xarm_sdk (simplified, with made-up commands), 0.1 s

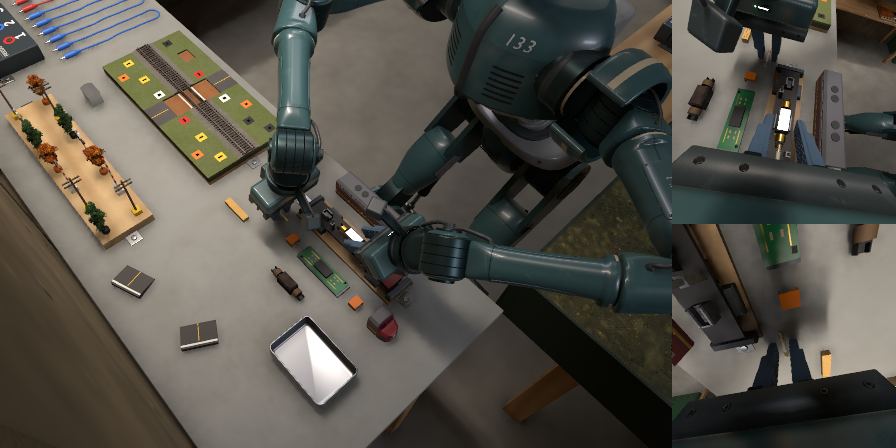R 532 -8 14, 4 -23 -97, 98 18 0, 16. L 455 134 48, 12 -70 -71, -99 -17 0, 30. Camera 745 473 789, -31 -44 -84, -85 53 4
right.set_servo_cartesian([532.4, -7.8, 14.0, -179.9, 13.6, 100.6])
right.set_gripper_position(124)
left.set_servo_cartesian([454.8, 134.3, 48.0, 180.0, -45.1, -80.2])
left.set_gripper_position(231)

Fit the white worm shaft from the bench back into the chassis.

right.set_servo_cartesian([532.3, -6.8, 13.0, -179.9, 13.6, 100.7])
right.set_gripper_position(47)
left.set_servo_cartesian([454.9, 134.4, 47.6, 179.9, -45.0, -80.1])
left.set_gripper_position(107)
